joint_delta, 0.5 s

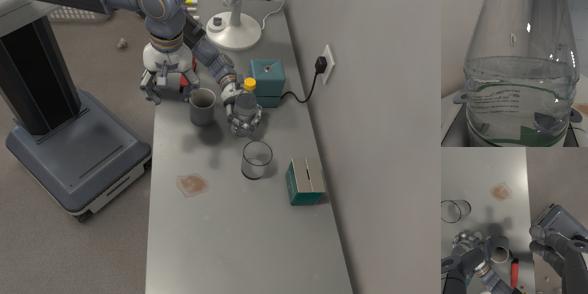R joints -16 101 262 0 -101 155, 694 14 297, 0 0 -100, -75 -66 0, 39, tips 0 -29 145, 12 28 147, -12 28 147. L joints 17 60 219 117 -53 -40, 793 218 86, 88 -47 0, -47 -88 0, 0, tips 0 9 141, 12 -5 142, -12 -5 142. Torso joints 700. Camera 1090 -328 892, -32 45 -84, 75 66 7

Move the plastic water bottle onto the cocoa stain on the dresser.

R501499500501501598501t500500500i500501500m500501500 Lt500486494i500509497m500509497
